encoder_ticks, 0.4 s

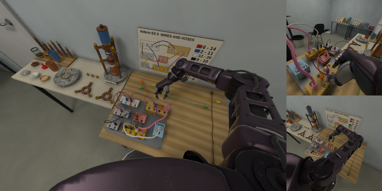R joints 70 44 -92 76 129 -73 -54, 428 -136 133, -53 7 -85, 13 99 0, 15, tips 13 21 104, 13 59 105, 6 37 62, -8 34 55, -18 32 50. Torso joints 719. Base. Head -5 57. Camera 121 -8 646, 54 -4 -84, -8 -100 0
2849,2551,997,2913,3521,1219,1436,15,13,21,104,13,59,105,6,37,62,-8,34,55,-18,32,50,719,0,0,2048,1993,2699

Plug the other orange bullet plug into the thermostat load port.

2911,2643,1014,3108,3401,1339,1496,15,13,21,104,12,59,105,6,37,61,-8,34,54,-17,32,50,719,0,0,2048,1992,2699
